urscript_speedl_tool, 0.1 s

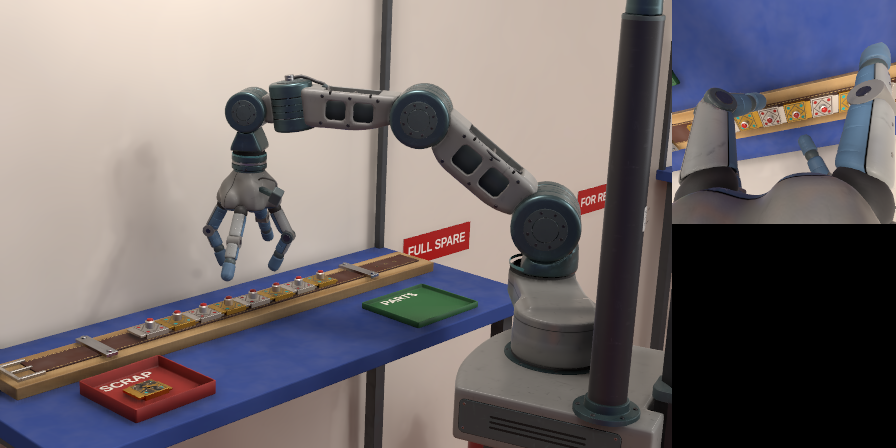R -138 582 1851, -1 100 0, -97 -1 23, 69, tips 0 -45 158, 116 0 145, 0 44 158, -118 0 143. Base. Camera 703, 1 27 96, 100 -2 0

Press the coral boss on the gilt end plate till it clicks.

speedl(in_tool([0.011, -0.195, -0.099, -0.01, -0.01, -0.40]), a=5)
rq_move(95)
set_thumb([0.000, 0.000, 0.000])
set_index([0.031, 0.000, -0.026])
set_middle([0.000, 0.000, 0.000])
set_ring([-0.020, 0.000, -0.022])
set_base([0.000, 0.000, 0.00])
